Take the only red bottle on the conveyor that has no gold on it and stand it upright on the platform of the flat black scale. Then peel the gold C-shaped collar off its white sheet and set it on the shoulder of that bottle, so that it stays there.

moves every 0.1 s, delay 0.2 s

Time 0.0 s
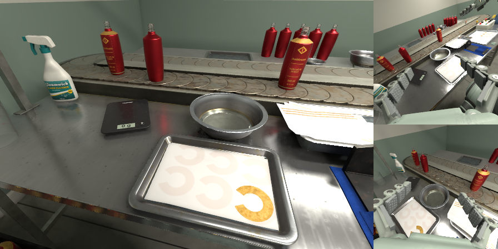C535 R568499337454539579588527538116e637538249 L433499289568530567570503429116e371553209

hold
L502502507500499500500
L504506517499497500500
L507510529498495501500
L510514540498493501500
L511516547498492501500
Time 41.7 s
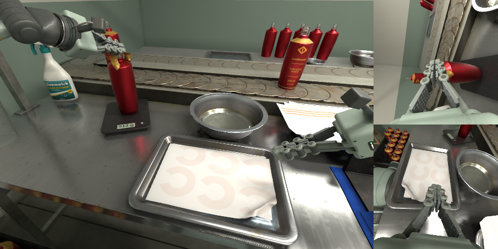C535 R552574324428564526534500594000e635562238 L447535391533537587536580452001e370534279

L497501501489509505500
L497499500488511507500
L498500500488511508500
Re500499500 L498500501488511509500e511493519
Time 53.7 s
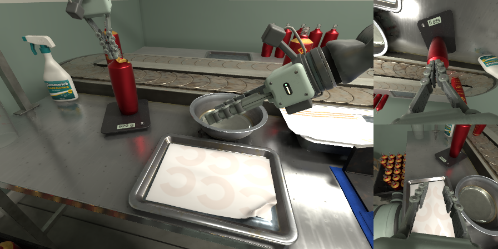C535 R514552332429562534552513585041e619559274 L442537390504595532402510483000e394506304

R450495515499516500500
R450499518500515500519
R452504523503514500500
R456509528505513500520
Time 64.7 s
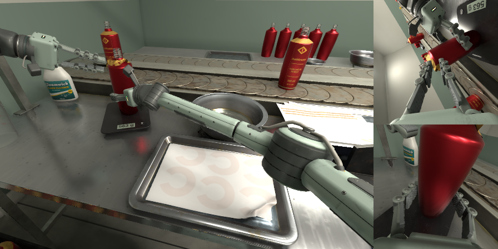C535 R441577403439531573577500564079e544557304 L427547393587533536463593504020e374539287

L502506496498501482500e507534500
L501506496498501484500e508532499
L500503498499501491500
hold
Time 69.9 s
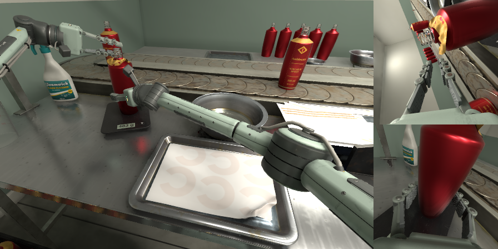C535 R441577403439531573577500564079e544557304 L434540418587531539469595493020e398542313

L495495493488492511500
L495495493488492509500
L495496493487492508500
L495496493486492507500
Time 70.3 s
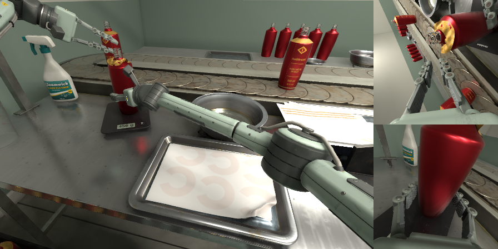C535 R441577403439531573577500564079e544557304 L432537415574552542456585473020e393536310

L496497493485492506500
L497498494485491504500
L497499494485491503500
L497501495485491501500
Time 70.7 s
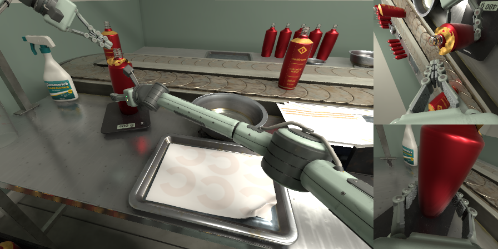C535 R441577403439531573577500564079e544557304 L429535411562569537453570447000e396528312

L498503495485490500500
L498504495485490499500
L498504495486490498500
L498504495486490497500
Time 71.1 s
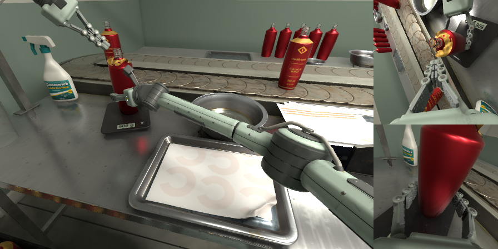C535 R441577403439531573577500564079e544557304 L428536409557577529460557428000e399524314

L498505495486489496500
L499505495487489495500
L498505495489490495500
L498503497493494496500
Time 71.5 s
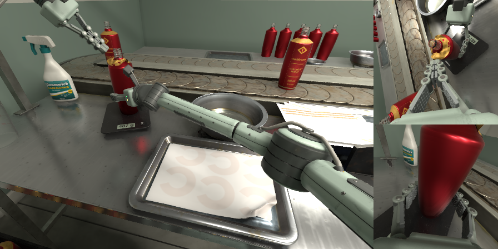C535 R441577403439531573577500564079e544557304 L427538407557579522476541412000e402522316

hold
hold
L503503499498500502500
L505506498495501504500
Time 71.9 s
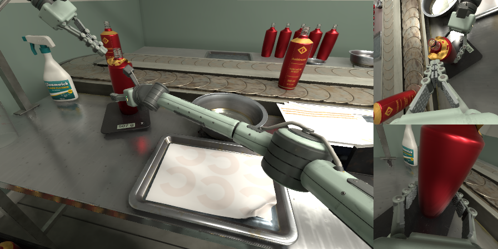C535 R441577403439531573577500564079e544557304 L427539405560578518486532406000e402522316

L507506498495501504500
L507505498495501504500
L505507498496501503500
R500500500 L505507498
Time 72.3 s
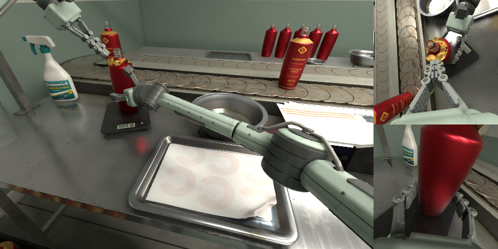C535 R441577403439531573577500564079e544557304 L429541405557581514484527405000e405521318

L504509498
L503508499
L502505499
hold
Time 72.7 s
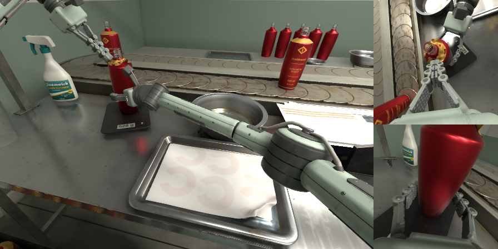C535 R441577403439531573577500564079e544558304 L431544404555583510483523404000e406522318

hold
hold
hold
L499496502501498500500
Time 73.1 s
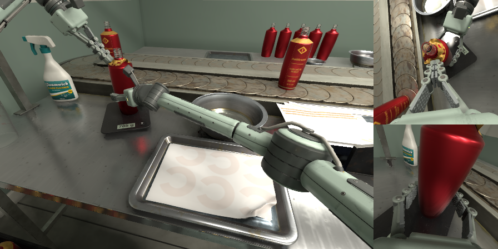C535 R441577403439531573577500564079e544558304 L431545404555583510483523404000e405523318

L497491503502495498500
L496489504503494497500
L498491506503494498500
L503495510503495498500
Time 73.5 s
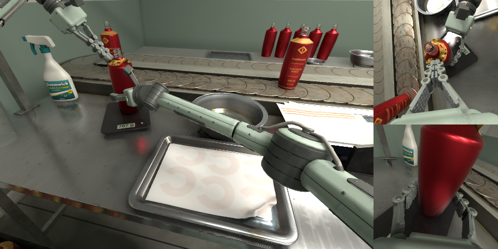C535 R441577403439531573577500564079e544557304 L431543404555582513487525404000e404523317

L504498512502496498500
L505500512502496499500
L506500512502496499500
L505504508
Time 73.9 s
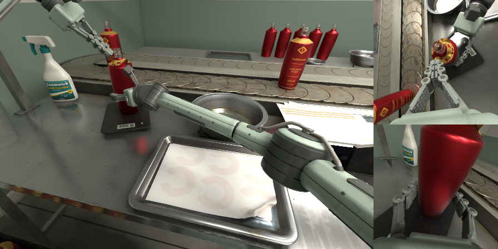C535 R441577403439531573577500564079e544557304 L431541408556580521495528404000e403523317

L505508504501498500500
L504510499
L502510496
L501507496
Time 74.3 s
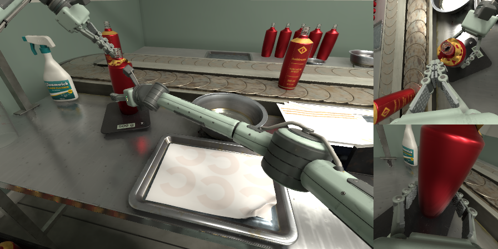C535 R441577403439531573577500564079e544557304 L433542412556579525499530405000e404524317

L501502499
L499493504
L498483508500500500500
L505479506501495500500
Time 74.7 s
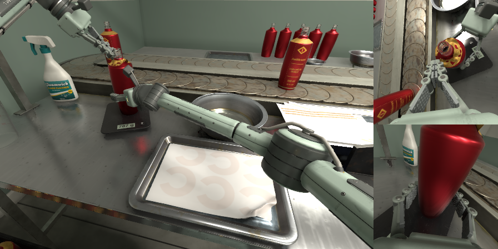C535 R441577403439531573577500564079e544558304 L434545411556579526500531405000e401527316

L514481503501491501500
L519484501501488502500
L522486499502486502500
L523490495502486503500
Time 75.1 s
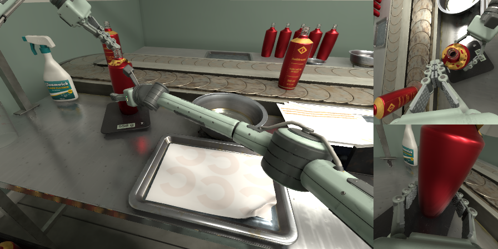C535 R441577403439531573577500564079e544557304 L436537413554579530506531405000e404523317

L523494492501485504500
L523499489500485504500e492497495
L521504486499485505500e493497494
L516508483499485505500
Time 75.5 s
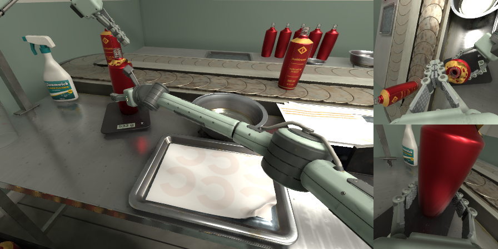C535 R441577403439531573577500564079e544557304 L446532412541581542525535409000e400523314

L512511482499487504500
L504514481498490503500
L499515482498492503500
L497509489
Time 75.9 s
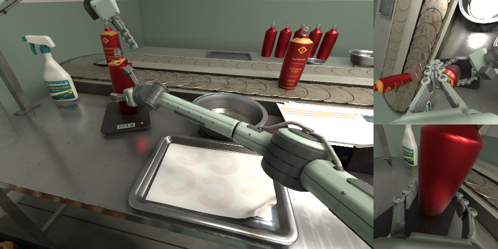C535 R441577403439531573577500564079e544557304 L454535405525584549541537417000e396523312

L499503496499499500500
hold
hold
L500501501497498506500
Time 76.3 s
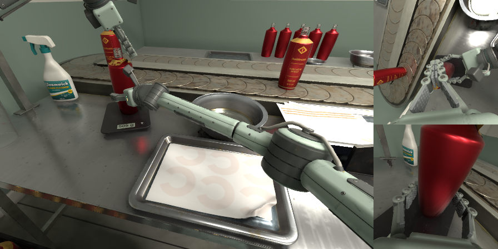C535 R441577403439531573577500564079e544557304 L454539400519585549547536419000e394524310

L499502501494495512500
L500503501493493514500
L499503501493493514500
L499502501493493514500
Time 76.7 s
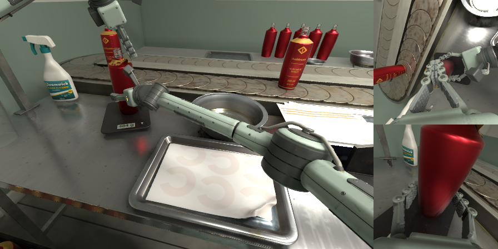C535 R441577403439531573577500564079e544557304 L454540400510589545546536419000e398522313

L499503501494493514500
L497505500496496509500
L495506500
L494506500
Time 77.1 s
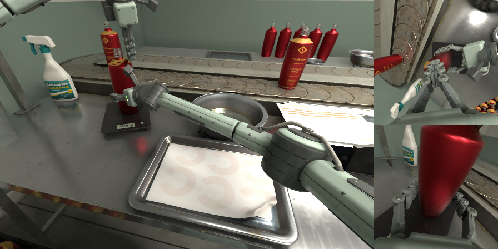C535 R441577403439531573577500564079e544557304 L453541400487593535547537420000e410516319

R500500500 L495507501
hold
L498504500
L502497499
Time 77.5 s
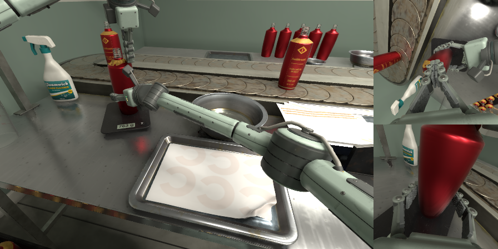C535 R441577403440531573577499564079e544557304 L451543400484593534547538420000e409517319

L505492499
L509489500
L509489500
L505492500
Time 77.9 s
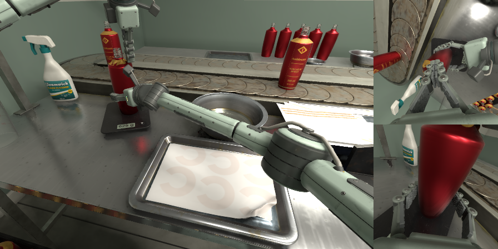C535 R441577403439531573577500564079e544557304 L453542400484593534547537420000e411516320

hold
hold
hold
R500500500500500500537 L502485496501497495500
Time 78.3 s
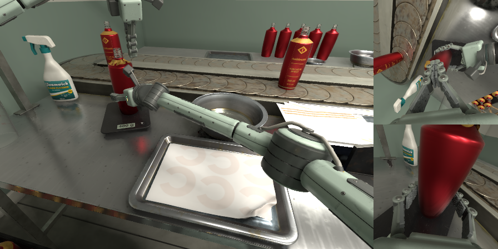C535 R441577403439531573577500564079e544557304 L454539400484593534547537420000e413515320

L503470492502494490500
L501468488503493487500
L497475487503492486540
L492483487504491486540
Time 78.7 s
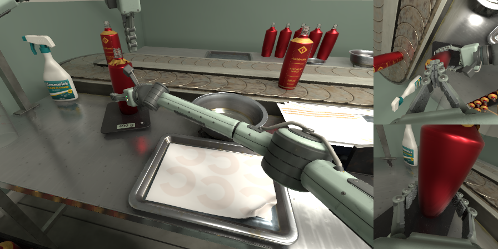C535 R441577403439531573577500564079e544557304 L456531398491593536555534424000e410512318

R500500500 L489488486504491487540
L488491485505490488540
L489492486505490488540
L489493486506490488540
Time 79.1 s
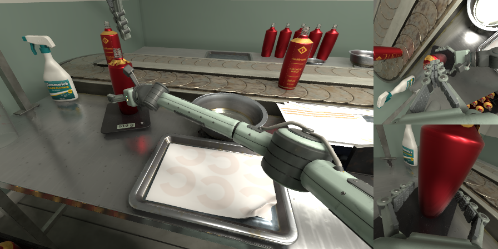C535 R441577403439531573577500564110e544557304 L453524393504591541569527433000e402514314

R500500499 L488493486506490488540
R503500495 L487493485506490489540
R508500490 L486495485507490490540
R514499484 L484498485507489491540
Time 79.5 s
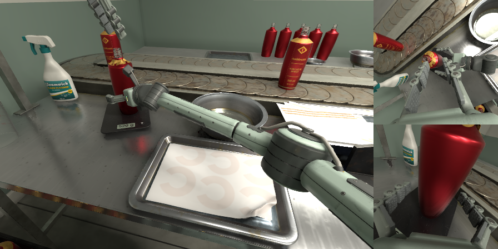C535 R441577403439531573577500564116e544558304 L448521386512585551583519447044e391518306

R518497478 L482499484506488491528
R522494472499500499500e537508496 L482500484506487492500
R525491468498499498500e540502496 L481501485507487492500
R527488467497499497500e539495497 L481501485508488493500
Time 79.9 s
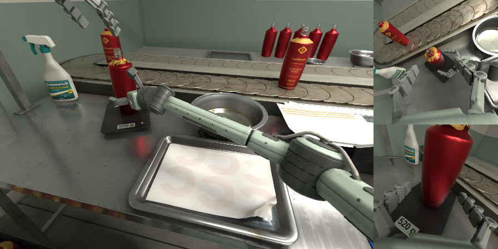C535 R448576394440531573577500563116e558563302 L440519378514576564594510467101e378524293

R526486467495500497500e536488498 L481501485508488494500
R524483470494500495500e529482500 L482501485507487494500
R521483473493499494500e525479500 L483501486507488494500
R516486479494499495500 L489501491505493497500
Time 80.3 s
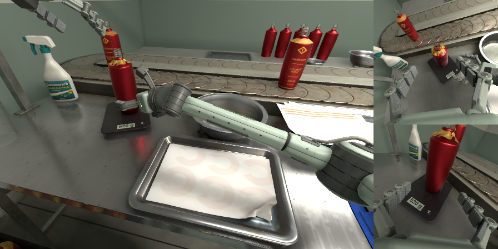C535 R459571382441536572577500563116e571562301 L433520372509567574599504484100e372527283

R511490485495500497500
R506495493497500498500
L500500501499500500500
R500500500
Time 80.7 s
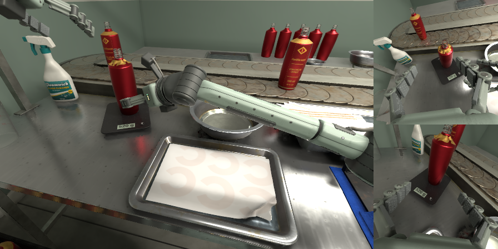C535 R466565373443546569577500564116e579555301 L428520368503561579600500496100e369528276

hold
hold
hold
hold
